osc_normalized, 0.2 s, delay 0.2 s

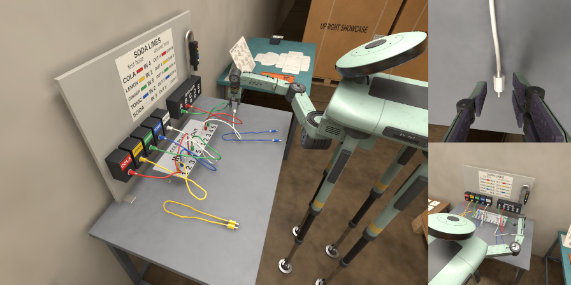R 789 -248 58, 6 -15 -99, 93 38 0, 34. Base. Camera 170 938 915, 41 -62 -66, -84 -55 -1

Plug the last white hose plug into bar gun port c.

[0.003, -0.002, -0.056, 0.000, 0.000, 0.000, 0.46, 0.000, 0.000, 0.000]
